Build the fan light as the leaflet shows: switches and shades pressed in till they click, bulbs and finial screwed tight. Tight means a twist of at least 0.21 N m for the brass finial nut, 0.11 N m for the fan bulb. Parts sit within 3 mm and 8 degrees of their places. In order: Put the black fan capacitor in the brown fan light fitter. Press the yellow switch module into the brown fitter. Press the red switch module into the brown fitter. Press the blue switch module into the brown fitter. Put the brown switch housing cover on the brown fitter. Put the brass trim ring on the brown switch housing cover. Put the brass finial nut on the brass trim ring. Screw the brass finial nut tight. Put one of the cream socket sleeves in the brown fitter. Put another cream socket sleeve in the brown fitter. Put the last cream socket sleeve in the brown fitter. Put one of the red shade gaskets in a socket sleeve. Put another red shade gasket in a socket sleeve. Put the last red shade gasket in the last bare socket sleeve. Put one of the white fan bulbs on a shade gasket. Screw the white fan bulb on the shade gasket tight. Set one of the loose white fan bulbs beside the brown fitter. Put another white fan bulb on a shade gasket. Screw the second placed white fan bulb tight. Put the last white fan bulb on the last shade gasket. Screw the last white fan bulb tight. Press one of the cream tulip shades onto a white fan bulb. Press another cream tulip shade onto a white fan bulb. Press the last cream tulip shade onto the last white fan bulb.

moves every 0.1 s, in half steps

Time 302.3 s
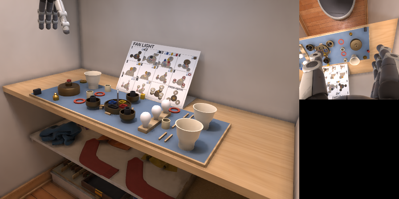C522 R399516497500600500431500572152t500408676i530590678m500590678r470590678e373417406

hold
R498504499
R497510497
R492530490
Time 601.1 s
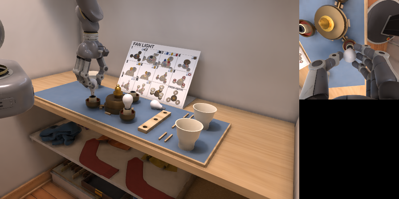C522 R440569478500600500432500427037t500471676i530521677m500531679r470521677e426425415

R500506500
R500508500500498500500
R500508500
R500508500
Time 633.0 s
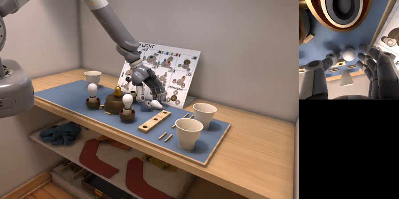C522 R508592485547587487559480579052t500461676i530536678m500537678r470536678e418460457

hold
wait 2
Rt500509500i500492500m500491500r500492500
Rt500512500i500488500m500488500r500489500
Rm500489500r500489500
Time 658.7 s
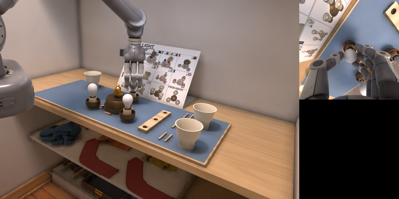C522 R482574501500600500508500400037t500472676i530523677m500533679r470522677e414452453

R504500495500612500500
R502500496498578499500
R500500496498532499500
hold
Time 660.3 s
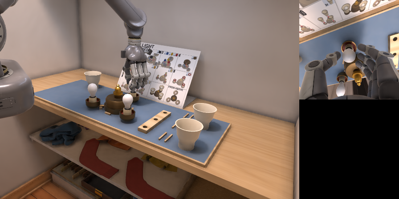C522 R483574500500600500567500426049t500462676i530533678m500535678r470533678e421448448

R500500500499396502500i500501500
R500498500499396502500
R500498500500396500500
R501500498500396500500
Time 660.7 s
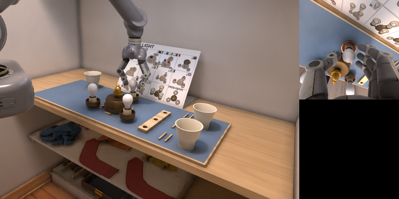C522 R483574500500600500599500488048t500464676i530534678m500534678r470534678e428446442

R501500498499396502500
R501500498501396503500e526496481
R500500500502396501500
R500500500500396500500
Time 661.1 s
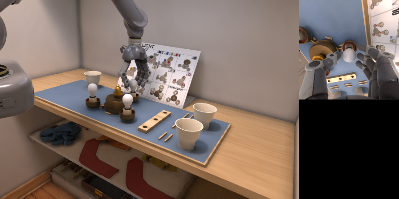C522 R483574500500600500570500571047t500464676i530534678m500534678r470534678e435445438

R501500498500396500500
R501500498500396500500
R500498500500396500500
R500500500500396500500
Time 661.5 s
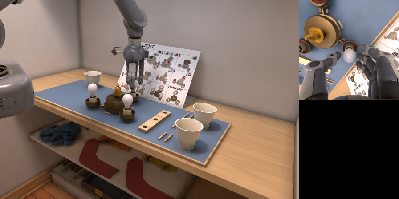C522 R483574500500600500496500600047t500464676i530534678m500534678r470534678e441444433

R500502500500396500500
R500500500499396502500
R500500500500404500500
R502500501500442500500
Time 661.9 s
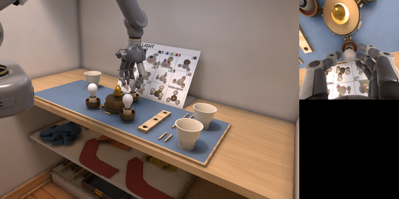C522 R483574500500600500426500567047t500464676i530534678m500534678r470534678e448445429

R500500500500480500500
hold
hold
hold
hold
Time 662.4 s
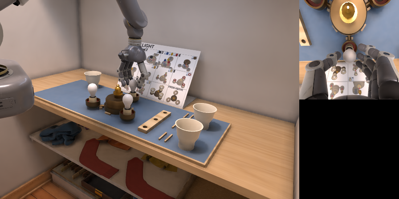C522 R483574500500600500420500560047t500464676i530534678m500534678r470534678e448446429

Rt500508500i500492500m500491500r500492500
Rt500502500i500499500m500499500r500499500
Rt500507498i500497499m500496499r500497499
Rt500510497i500496499m500495498r500496499
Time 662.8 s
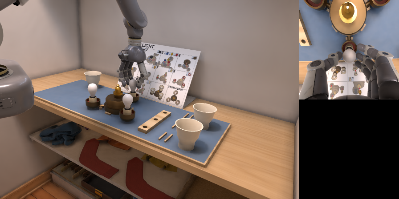C522 R483574500500600500420500561039t500469675i530530677m500531678r470530677e448446429

Rt500515496i500492498m500491498r500492498
Rt500512497
R500498500500516500500t500511497i500495499m500490498r500495499
R498498499500542500500t500511497i500497500m500488497r500497500
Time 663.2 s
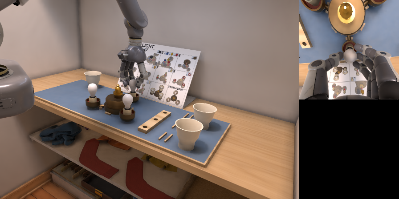C522 R483574500500600500427500568036t500472675i530523676m500532678r470523676e448446429

R498498499500566500500
R499498497500588500500t500511497i500498500m500487497r500498500
R499498497500602500500
R498498499500604500500t500511497m500486497
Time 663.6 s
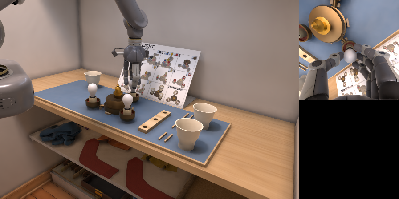C522 R483574499500600500488500599036t500473675i530521676m500532678r470521676e443445432

R498500499500604500500t500512497i500499500r500499500
R498500499500604500500
R500498500500604500500
R499500502498604499500i500499500m500484496r500499500
